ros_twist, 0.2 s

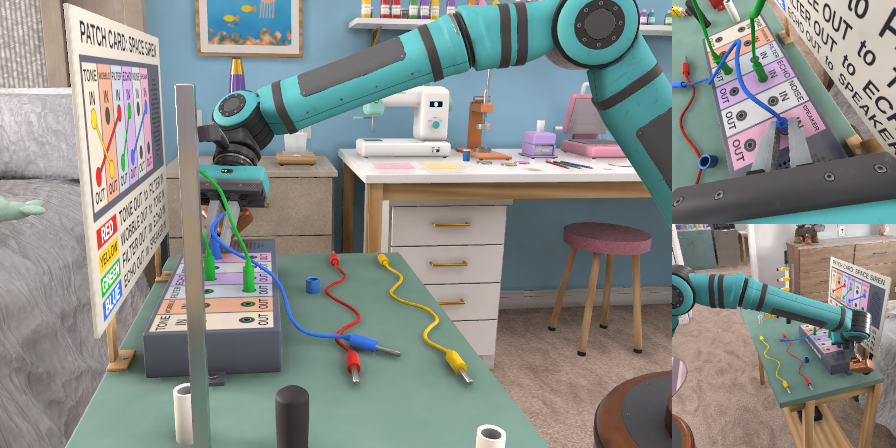R 946 130 74, 4 71 -71, 100 -6 0, 12. Camera 726 934 300, 6 -97 -24, -100 -6 1

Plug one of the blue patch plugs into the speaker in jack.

twist: {linear: {x: 0.001, y: 0.000, z: 0.002}, angular: {x: 0.00, y: 0.00, z: 0.00}}
gripper: {position: 0.000}
